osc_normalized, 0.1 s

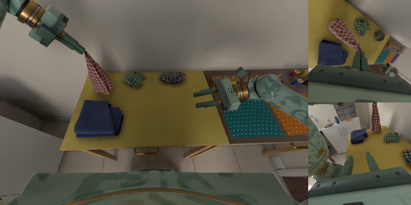R 400 -167 936, 0 94 -35, 100 0 0, 38. L 553 275 1046, 11 -50 -86, 20 -84 51, 2. Base. Head 0 58. Camera 157 0 1305, 53 0 -85, 0 -100 0

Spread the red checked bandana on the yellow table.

[0.000, 0.000, 0.000, 0.000, 0.000, 0.000, 0.30, -0.011, -0.021, 0.092, -0.063, -0.012, -0.030, 1.00, 0.000, 0.000, 0.000, 0.000, 0.000]
